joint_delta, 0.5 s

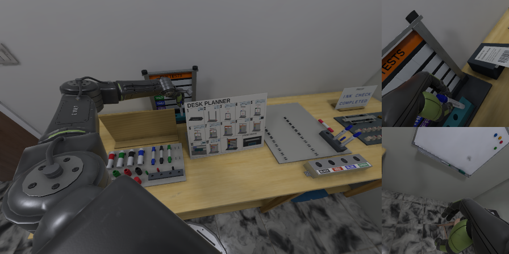R joints 94 69 -61 66 41 -104 56, 458 -657 415, -1 -1 -100, 23 -97 1, 46, tips 15 16 124, 24 77 126, 7 77 126, -10 40 66, -22 39 60. L joints 78 66 -94 83 51 -43 57, 585 458 149, 10 2 -99, -94 -34 -10, 7, tips 15 -35 124, 24 -56 125, 6 -58 125, -10 -43 56, -22 -41 51. Torso joints 468. Base. Head 34 48. Camera 88 44 655, 55 38 -74, 56 -83 0

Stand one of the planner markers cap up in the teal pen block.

R500501500501500500500499t500500500m500500500l500500500 L512460501420604481402493t502487496i498507497m500506497r500500500l501500501 B500500500
